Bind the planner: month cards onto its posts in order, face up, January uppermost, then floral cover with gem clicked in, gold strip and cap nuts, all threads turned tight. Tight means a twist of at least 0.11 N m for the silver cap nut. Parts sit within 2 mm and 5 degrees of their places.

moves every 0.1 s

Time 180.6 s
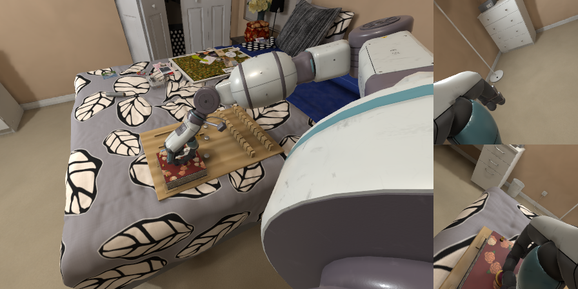C545 R468636365499600500410499457000t524548631i528564633m509555583e596542374 L322556236499600500586500450119t522514652i530370654m506370654e380578145 E440545

R502515500m500500497
R502513500m500501497
R502507500
R502501500
R501496500
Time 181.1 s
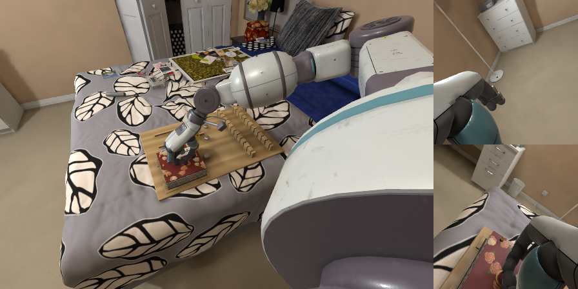C545 R468636365499600500410499457000t524549632i528564633m509556579e596542373 L322556236500600500586500450119t522514652i530370654m506370654e380577144 E440545

R501491500
R500487500
R500487500
hold
R500498500
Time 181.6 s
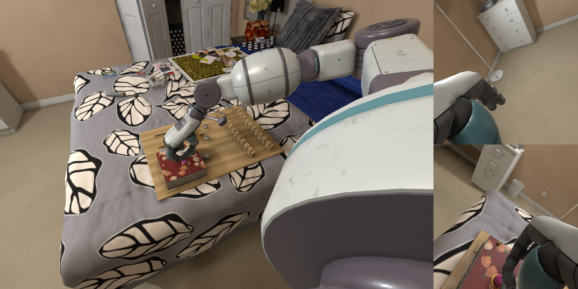C545 R469631364499600500410499457000t524549633i528564634m509556579e598542372 L322556236500600500586500450119t522514652i530370654m506370654e380577144 E440545

hold
hold
R500494509i501496498
R500489520t501498499i500504500m500499504
R500491537t500488502i498515501m500498509
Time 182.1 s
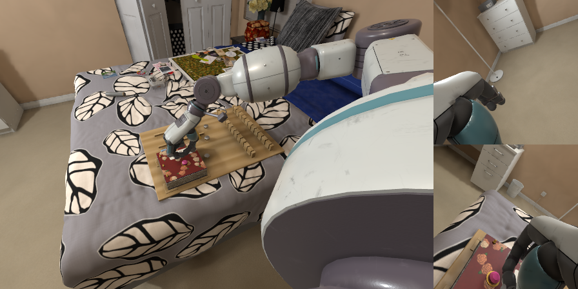C545 R469628368499600500410499457000t524549632i528565635m509555580e599542372 L322556236500600500586500450119t522514652i530370654m506370654e380577144 E440545

R500497551t500483501i497520501m499500510
R500500564m499500508
R499500570i499508500m500500506
R500500572500500500500
R500500571m500500502e473492512 Le500500500
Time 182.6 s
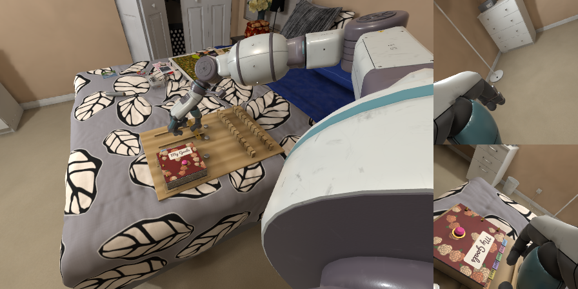C545 R469627399499600499410498457016t524532633i526584635m509554592e590539376 L322556236500600500586500450119t522514652i530370654m506370654e380577144 E440545

R500502566501500500500t501501500i500499500
R500507561501500500500
R499515547t500501500
R499524528
R500526514
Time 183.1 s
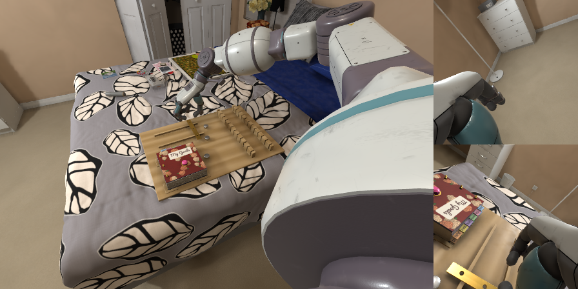C545 R469633426498600499410498457015t524533633i526583635m508554593e576537381 L322556236500600500586500450119t522514652i530370654m506370654e380577144 E440545

R500521508
R500513504
R500505501
hold
hold
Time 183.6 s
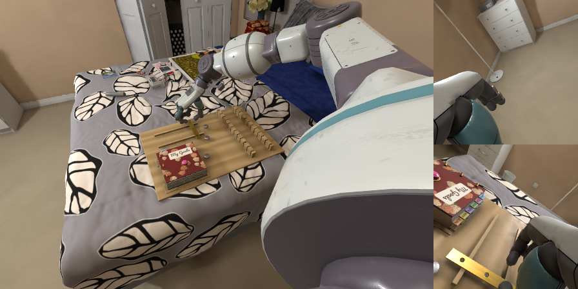C545 R469638428498600500410498457015t524533633i526583635m508554593e572538382 L322556236500600500586500450119t522514652i530370654m506370654e380577144 E440545

R500507500500500501500
R501514501
R501517501
R500515500
R500513500
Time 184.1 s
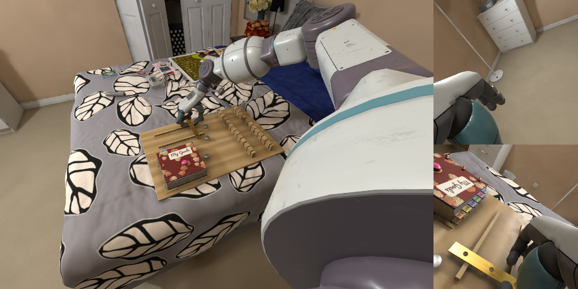C545 R469644428497600500410498457015t524533633i526583635m508554593e570539383 L322556236500600500586500450119t522514652i530370654m506370654e380577144 E440545

R500511500t500501500i500498500
R500507500t500504500i500495500
R500503500
Rt500504500i501495500
Ri501495500
